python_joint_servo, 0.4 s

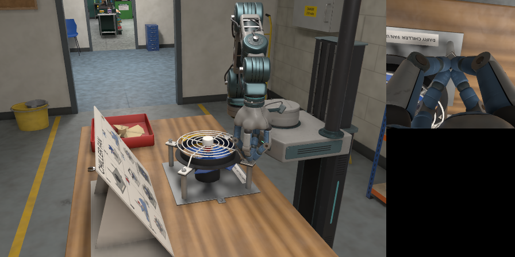R joints 13 -86 12 110 0 58 23, 323 301 127, 0 0 -100, 64 77 0, 6, tips 0 -12 158, 13 0 158, 0 13 158, -12 0 158. Torso joints 597. Base. Camera 723 1159 597, -23 -90 -38, -97 25 -1
arm.servo_j([0.229, -1.506, 0.209, 1.911, -0.004, 1.018, 0.409])
arm.gripper.move(0.006)
arm.move_thumb(0.000, -0.012, 0.158)
arm.move_index(0.013, 0.000, 0.158)
arm.move_middle(0.000, 0.013, 0.158)
arm.move_ring(-0.012, 0.000, 0.158)
torso.move(0.597)
base.move(0.000, 0.000, 0.000)

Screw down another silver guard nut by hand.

arm.servo_j([0.220, -1.495, 0.206, 1.915, -0.009, 1.019, -0.501])
arm.gripper.move(0.005)
arm.move_thumb(0.000, -0.012, 0.157)
arm.move_index(0.012, 0.000, 0.157)
arm.move_middle(0.000, 0.012, 0.158)
